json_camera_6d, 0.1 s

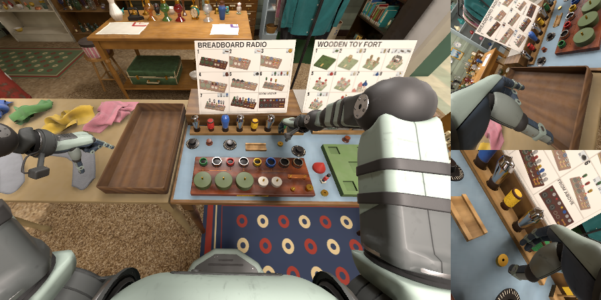R 258 -65 751, 0 59 81, -25 -78 57, 37, tips 12 14 104, 20 65 105, 5 64 105, -8 34 55. L -380 23 507, 0 59 81, -52 69 -50, 61, tips 12 11 103, 13 -89 104, 5 -36 62, -9 -34 55. Base. Camera 1397, 0 -59 -80
{"right": {"position": [0.258, -0.065, 0.751], "rotation": [-0.968, 0.203, -0.148, -0.251, -0.781, 0.572], "gripper": 0.037, "thumb": [0.012, 0.014, 0.104], "index": [0.020, 0.065, 0.105], "middle": [0.005, 0.064, 0.105], "ring": [-0.008, 0.034, 0.055]}, "left": {"position": [-0.380, 0.023, 0.507], "rotation": [0.856, 0.415, -0.308, -0.517, 0.691, -0.505], "gripper": 0.061, "thumb": [0.012, 0.011, 0.103], "index": [0.013, -0.089, 0.104], "middle": [0.005, -0.036, 0.062], "ring": [-0.009, -0.034, 0.055]}, "base": [0.000, 0.000, 0.000]}

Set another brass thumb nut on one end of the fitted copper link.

{"right": {"position": [0.258, -0.065, 0.751], "rotation": [-0.969, 0.202, -0.145, -0.249, -0.783, 0.570], "gripper": 0.037, "thumb": [0.012, 0.014, 0.104], "index": [0.020, 0.065, 0.105], "middle": [0.005, 0.064, 0.105], "ring": [-0.008, 0.034, 0.055]}, "left": {"position": [-0.380, 0.023, 0.507], "rotation": [0.856, 0.416, -0.308, -0.517, 0.691, -0.505], "gripper": 0.061, "thumb": [0.012, 0.011, 0.103], "index": [0.013, -0.090, 0.104], "middle": [0.005, -0.036, 0.062], "ring": [-0.009, -0.034, 0.055]}, "base": [0.000, 0.000, 0.000]}
